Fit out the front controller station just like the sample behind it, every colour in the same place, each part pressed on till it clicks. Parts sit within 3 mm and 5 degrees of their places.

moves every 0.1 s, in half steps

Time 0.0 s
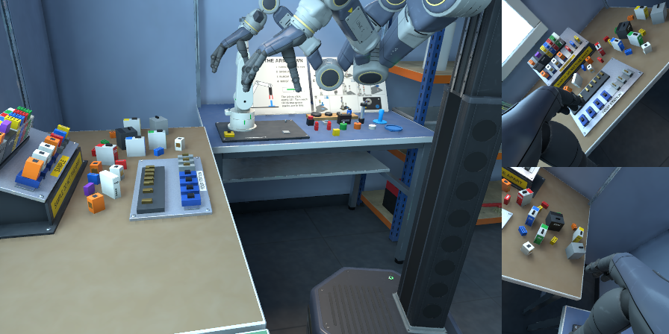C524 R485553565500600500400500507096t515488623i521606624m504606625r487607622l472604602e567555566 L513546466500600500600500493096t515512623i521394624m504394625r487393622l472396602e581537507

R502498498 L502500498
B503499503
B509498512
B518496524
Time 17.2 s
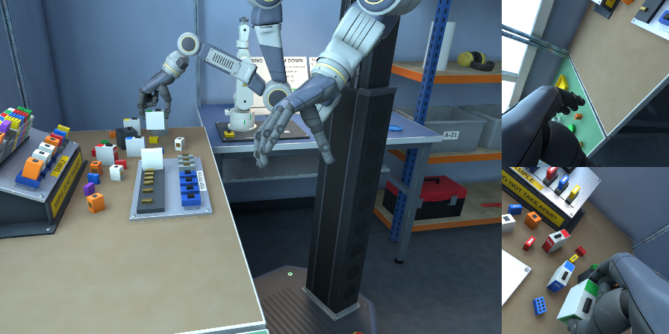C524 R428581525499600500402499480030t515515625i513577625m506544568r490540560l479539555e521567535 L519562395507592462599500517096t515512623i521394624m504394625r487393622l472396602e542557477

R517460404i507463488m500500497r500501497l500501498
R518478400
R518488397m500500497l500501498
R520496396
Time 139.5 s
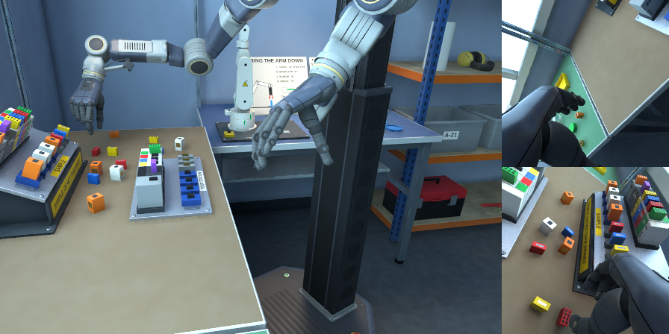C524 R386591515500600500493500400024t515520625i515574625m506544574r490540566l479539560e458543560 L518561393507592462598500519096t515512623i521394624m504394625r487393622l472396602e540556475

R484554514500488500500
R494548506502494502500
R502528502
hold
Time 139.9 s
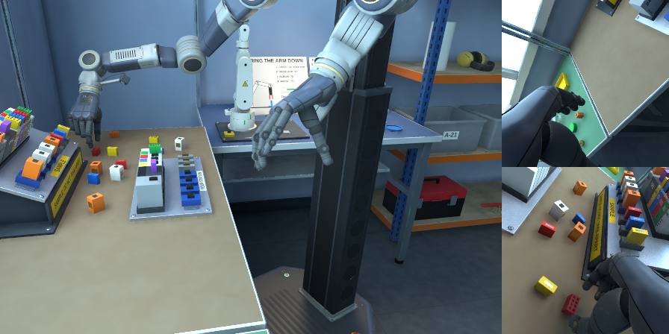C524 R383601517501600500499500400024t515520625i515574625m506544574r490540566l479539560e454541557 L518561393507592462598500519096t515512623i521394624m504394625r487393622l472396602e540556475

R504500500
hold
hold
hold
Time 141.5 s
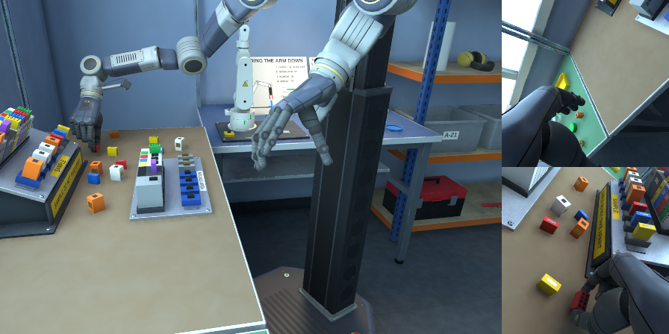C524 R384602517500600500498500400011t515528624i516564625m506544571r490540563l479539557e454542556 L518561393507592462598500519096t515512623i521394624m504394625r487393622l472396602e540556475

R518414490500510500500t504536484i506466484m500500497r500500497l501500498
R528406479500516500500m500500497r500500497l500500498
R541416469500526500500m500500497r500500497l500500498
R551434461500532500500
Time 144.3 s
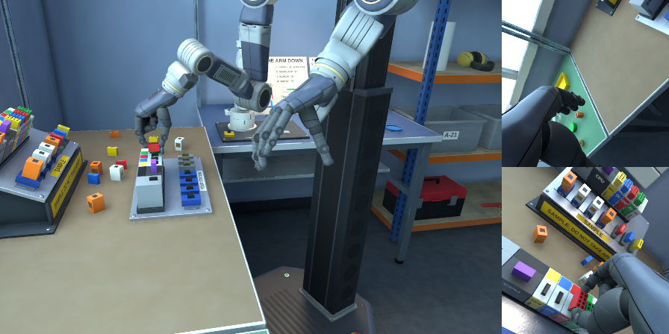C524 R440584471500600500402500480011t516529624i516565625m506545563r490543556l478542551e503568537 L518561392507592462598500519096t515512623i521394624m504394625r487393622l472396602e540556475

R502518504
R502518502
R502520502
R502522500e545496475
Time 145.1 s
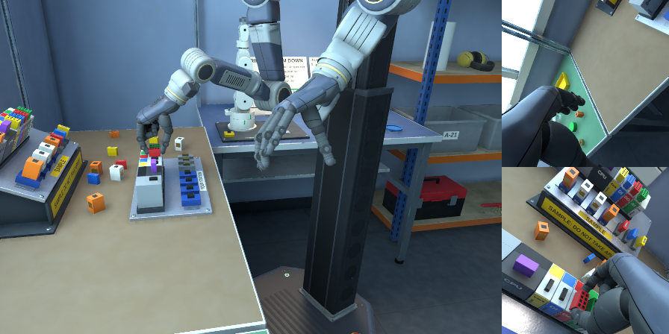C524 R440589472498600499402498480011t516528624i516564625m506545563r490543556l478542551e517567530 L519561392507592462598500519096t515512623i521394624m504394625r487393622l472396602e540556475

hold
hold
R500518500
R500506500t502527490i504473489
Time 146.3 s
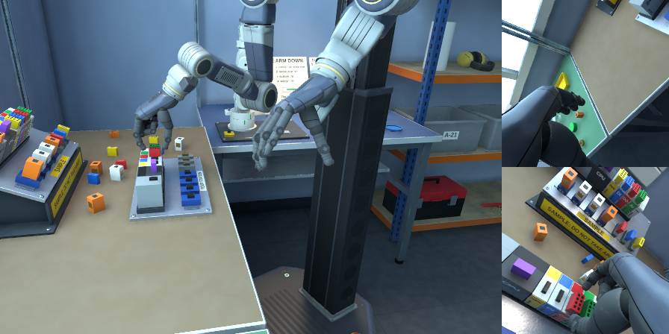C524 R440586472500600500402500480024t516520624i515573625m506544567r490542559l478540554e507568535 L518561392507592462598500519096t515512623i521394624m504394625r487393622l472396602e540557475

R497456530500484498500m500500506r500500504
R493474550498476498500m500500505r500500504l500500502e595498446
R491486562498472500500m500499504r500500502e607490430
R493496568502468502500m500500502r500500502e567488449
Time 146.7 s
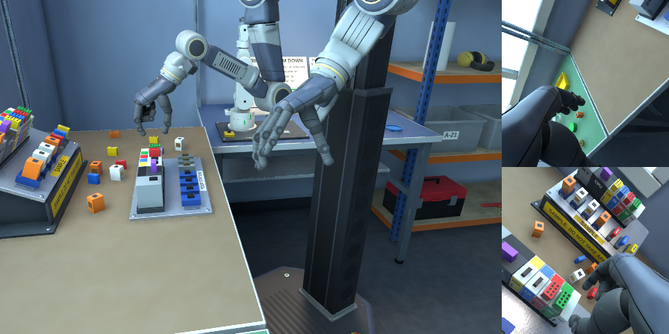C524 R438579481501600499406501465024t515519624i515574625m506544573r490541564l478540557e518567528 L518561393507592462598500519096t515512623i521394624m504394625r487393622l472396602e540556475

R490500572502466502500r500500502l500500502e529492469
R486500574500464500500m500500501r500500502
R486502574500464500500r500499501
R488504572500466502500
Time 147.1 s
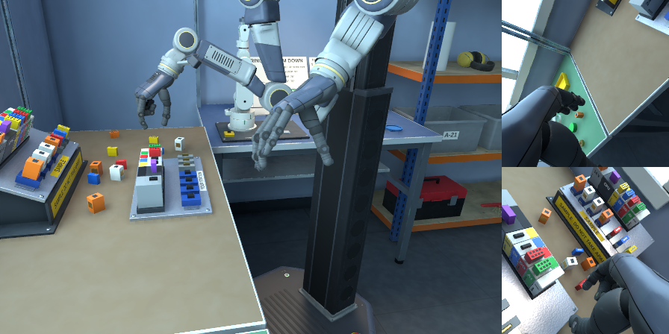C524 R434580499500600500421500439024t515519624i515574625m506543574r490541566l478540559e520566524 L518561392507592462598500519096t515512623i521394624m504394625r487393622l472396602e540557475

R489510570500466502500l501499501
R491518570502464500500
R491530566502468500500
R491542556500474500500
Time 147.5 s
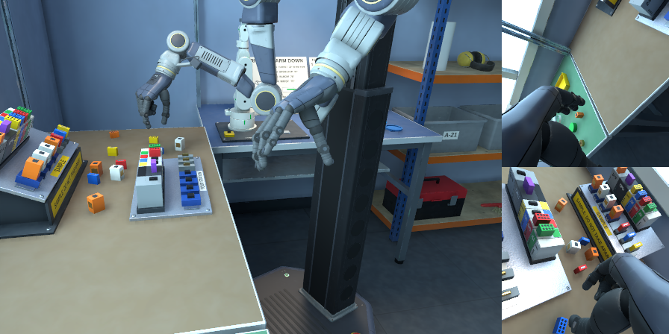C524 R432585514500600500438500421024t515519624i515574625m506543574r490540566l479539560e513567527 L518561393507592462598500519096t515512623i521394624m504394625r487393622l472396602e540556475

R493552540500480500500
R497558528500486500500
R500556516500492500500
R502552506
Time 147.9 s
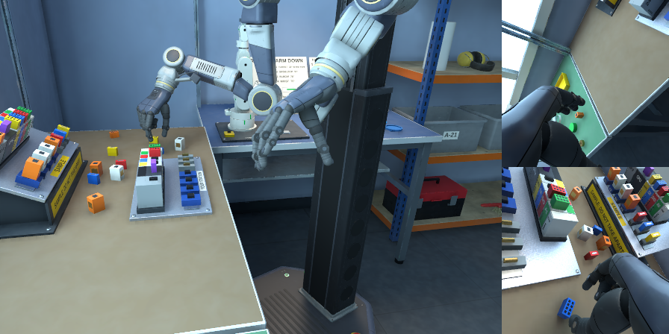C524 R431598519500600499446499416024t515519624i515574625m506543574r490540566l479539560e512567527 L518561393507592462598500519096t515512623i521394624m504394625r487393622l472396602e540556475

R502536502
hold
hold
R502500500
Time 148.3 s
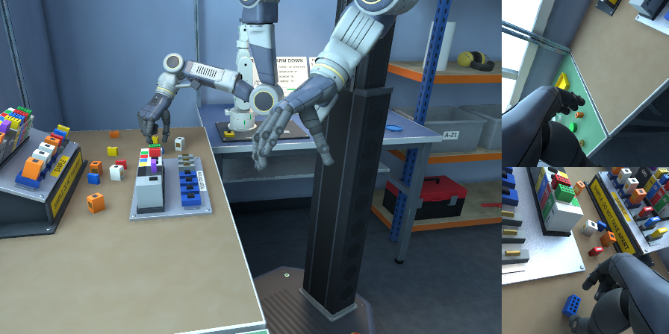C524 R431601520500600500446500416024t515519624i515574625m506543574r490540566l479539560e513567526 L518561393507592462598500519096t515512623i521394624m504394625r487393622l472396602e540556475

R502512502
R504524504t500504500i500496500
R504528502t500505500i500495500
R502524500502500500500t500505500i500495500
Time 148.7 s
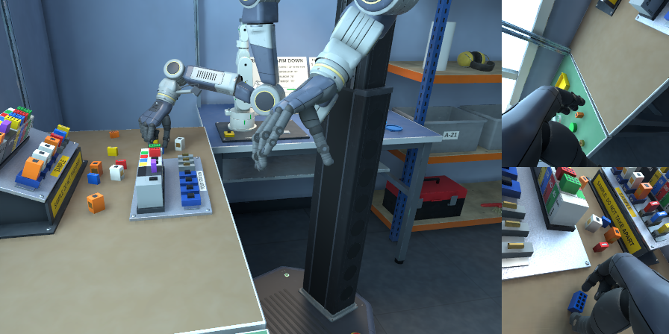C524 R431606520500600500446500416019t515523624i515570625m506543574r490540566l479539560e514567525 L518561393507592462598500519096t515512623i521394624m504394625r487393622l472396602e540556475

R502512500t500504500i500495500
Rt500504500i500495500
R500500502t500504500i500495500
Rt500501500i500499500
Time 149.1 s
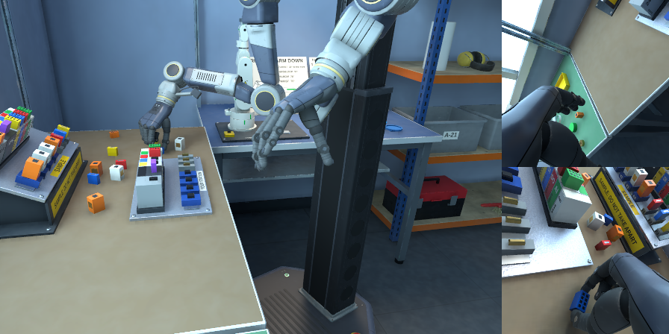C524 R431607520500600500446500416014t515526625i515567626m506543574r490540566l479539560e514567525 L518561392507592462598500519096t515512623i521394624m504394625r487393622l472396602e540556475

Rt501512497i502487496m500500499r500500499l500500499
R502494500t502525491i504474490m500500497r500500497l500500497
R502470498t503535485i506465483l501500497
R502440496i506466484m500500497r500500497
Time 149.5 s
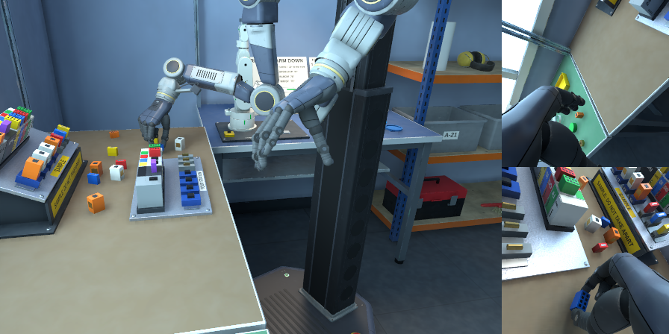C524 R431605520500600500446500416011t516528624i515565625m507543572r490540563l479539557e514567525 L518561393507592462598500519096t515512623i521394624m504394625r487393622l472396602e540556475

R506418488500504500500m500500497r500500497l501501497
R507406476500510500500i506465484m500500497
R511410456498518500500t504533486m500500497r500500497l500500498
R513422440498526500500m500500497r500500497l500500498
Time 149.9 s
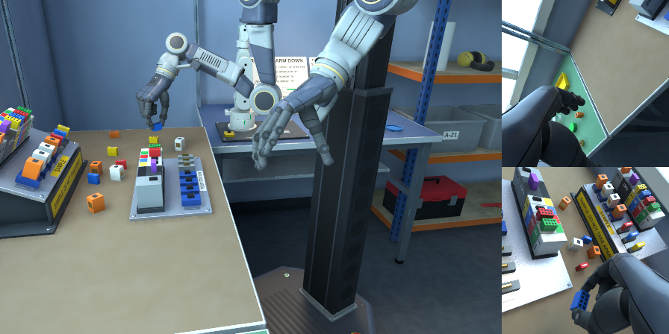C524 R432583513500600500437500422010t515529624i516565625m507543568r490540560l479540554e513567528 L518561393507592462598500519096t515512623i521394624m504394625r487393622l472396602e540556475

R516442428500532500500
R516462420500534500500i506465483m500500497r500501498l500501498e522496492
R518480416500534500500e524496491
R516490418498536500500
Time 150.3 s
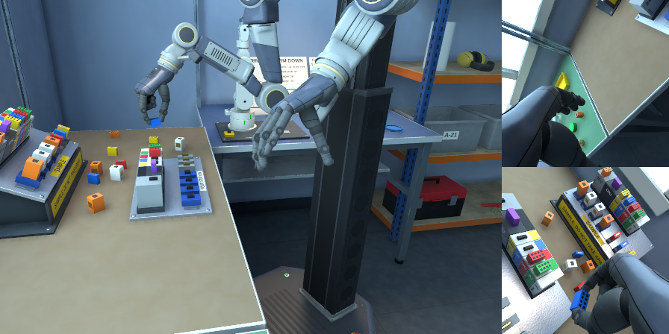C524 R435576497500600501422501438010t515529624i516565625m507544565r490541558l479540552e517567527 L518561392507592462598500519096t515512623i521394624m504394625r487393622l472396602e540556475

R518496418498536500500m500501498r499501499l500501499
R518498418500534500500
R516498420500534500500
R514502422498534500500m500501499r500501499
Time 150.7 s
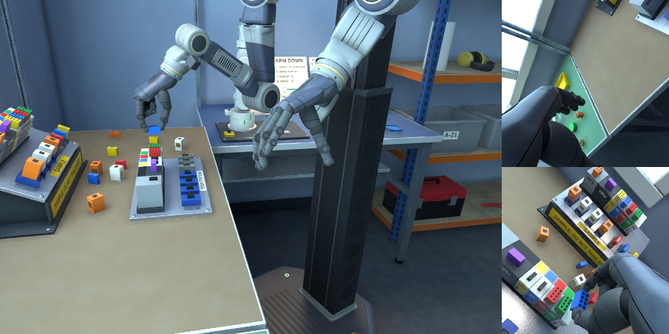C524 R439576476500600501407500463011t515529624i516565625m507545563r490541557l478541551e509568534 L518561392507592462598500519096t515512623i521394624m504394625r487393622l472396602e540556475

R514508428498532500500
R513514436498530500500
R509526460498520500500
R506538486
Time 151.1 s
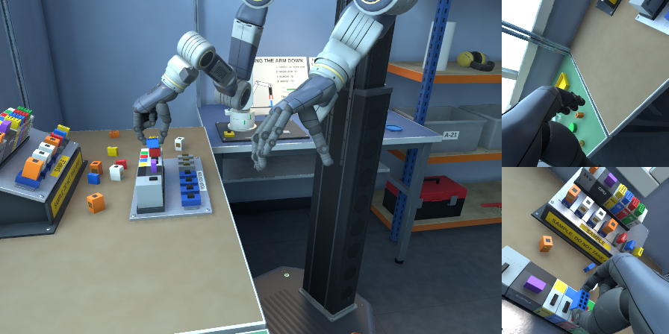C524 R441581465500600500402500480011t515529624i516565625m507545562r490542556l478541551e488566537 L518562392507592462598500519096t515512623i521394624m504394625r487393622l472396602e540556475

R504528500e522504506
Re504500504
hold
hold
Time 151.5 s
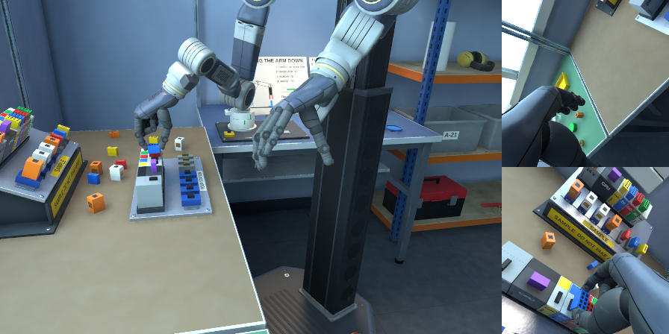C524 R441583465500600500402500480011t515529624i516565625m507545562r490542556l478541551e491566538 L518561393507592462598500519096t515512623i521394624m504394625r487393622l472396602e540556475

R502510500500502500500
R504518500500504500500
R504518500
R500518500
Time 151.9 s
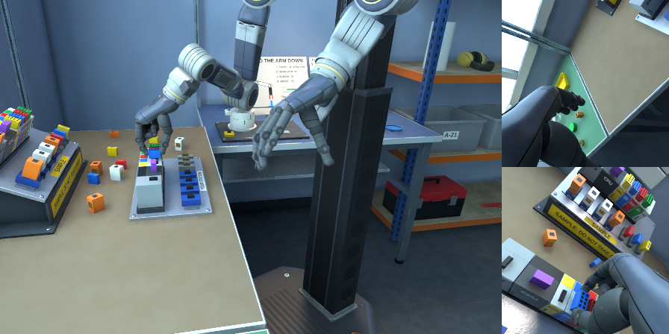C524 R441587465500600500402500482011t515529624i516565625m507545562r490542556l478541551e493567537 L518561392507592462598500519096t515512623i521394624m504394625r487393622l472396602e540556475

R500520502
R502522500
R502526500t505534485r500501499
R502532500
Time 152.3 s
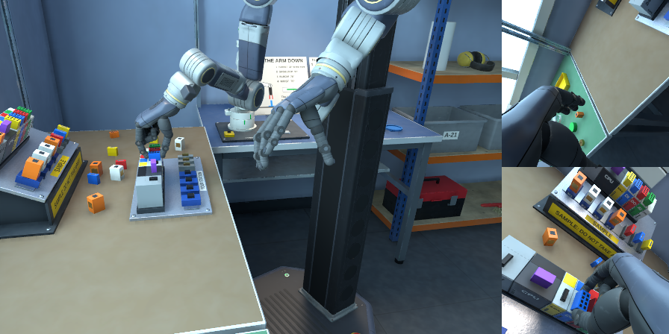C524 R441589465499600499402499482011t515528624i516564625m507545562r490543556l478541551e497567537 L519561393507592462598500519096t515512623i521394624m504394625r487393622l472396602e540556475

R502532500
hold
hold
R502516500
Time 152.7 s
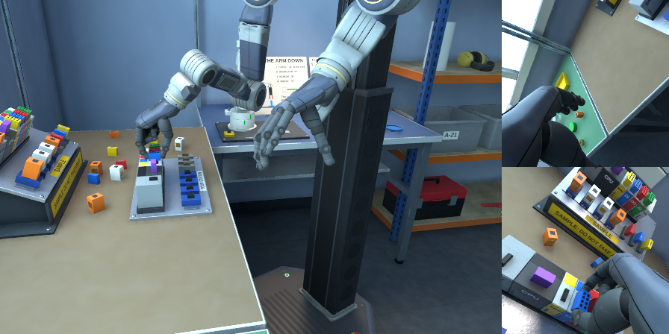C524 R441589465498600499402498482012t515528624i516564625m507545562r490543556l478541551e499567537 L519561393507592462598500519096t515512623i521394624m504394625r487393622l472396602e540556475

R502506500t503527491i504474490
R502504498t501509498i501491498
R502502500t500499500i500501500
Rt501499500i501502500
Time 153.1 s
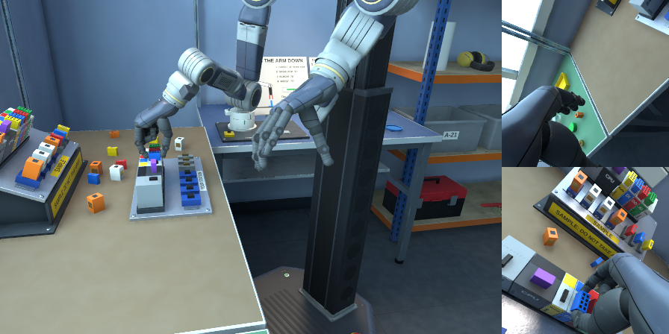C524 R441589465500600500402500482015t515526624i516565625m507545562r490543556l478541551e496567537 L518562392507592462598500519096t515512623i521394624m504394625r487393622l472396602e540557475

Rt500498500i500503500
Rt500497499i500504500
R502494502t500493500i500508500m500499505r500498504l500500503
R502468504t500495500i499506500m500498507r500499503l500499503
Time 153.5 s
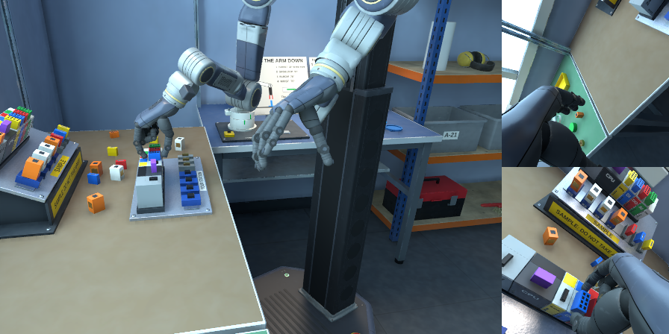C524 R441588465500600500402500482022t515521624i516572625m507544565r490542558l478541553e496567537 L518561392507592462598500519096t515512623i521394624m504394625r487393622l472396602e540557475

R498444514m500499508r500498507l501498506
R489452550500504500500m500500506r500499504l500499503e512502506
R480474588500508500500m500500505l500500503
R478488604500508500500r500500502l500500502
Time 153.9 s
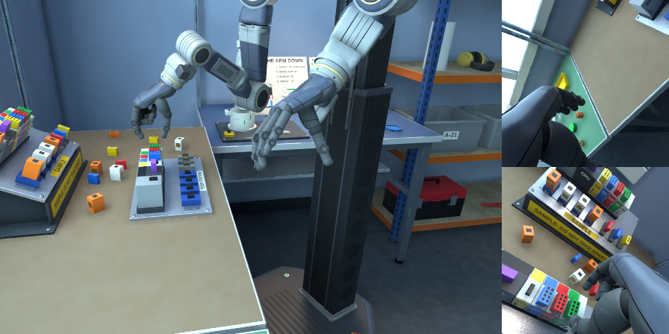C524 R438579478500600500401500486024t515519624i515574625m507544573r490540562l478540557e502568537 L518561393507592462598500519096t515512623i521394624m504394625r487393622l472396602e540557475

R478494604500508500500r500500502
R476500605502510502500r500500502
R474502607502510502500r500500502l500500501
R474502607502508500500r500500502
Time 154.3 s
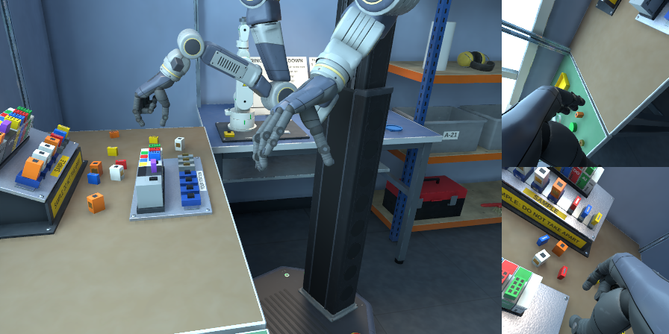C524 R432579502500600500400500493024t515519624i515574625m507543574r490540565l478540559e522566525 L518562392507592462598500519096t515512623i521394624m504394625r487393622l472396602e540557475

R474502609500508500500
R476504609500510502500l501499501
R478508604502510502500
R478516600502508500500
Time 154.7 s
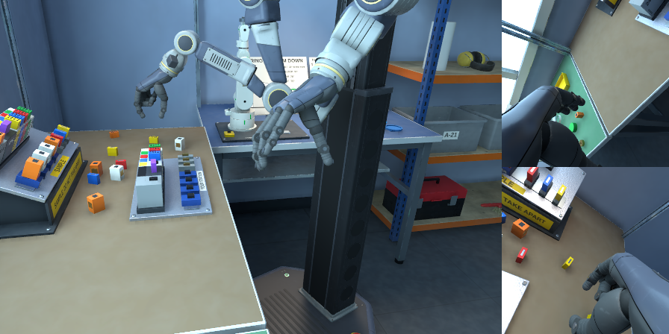C524 R426581525500600500400500499024t515519624i515574625m507543574r490540566l479539560e521566522 L518561392507592462598500519096t515512623i521394624m504394625r487393622l472396602e540557475

R478524596500508500500
R480532582500508500500
R485538564500506500500
R491548548500504502500
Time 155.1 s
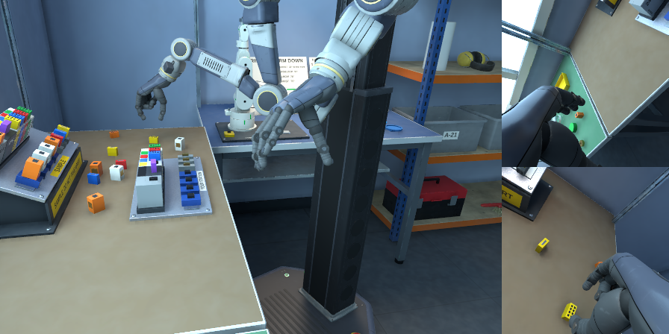C524 R422589542500600500400500504024t515519624i515574625m507543574r490540566l479539560e516567523 L518561393507592462598500519096t515512623i521394624m504394625r487393622l472396602e540557475

R495554536
R498554520502502500500
R500550510e506496484
R500530504
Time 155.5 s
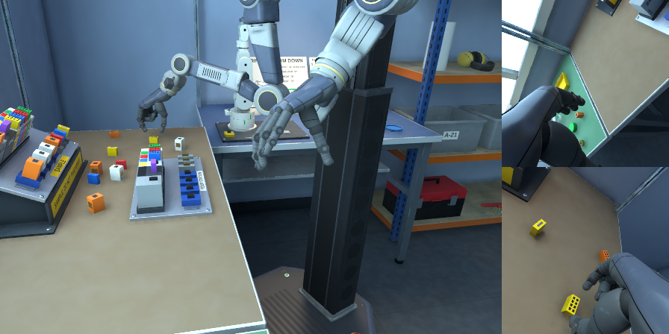C524 R421600546500600500400500505024t515519624i515574625m507543574r490540566l479539560e517566521 L518561393507592462598500519096t515512623i521394624m504394625r487393622l472396602e540557475

hold
hold
hold
R504512500
R504526500t500503500i500497500
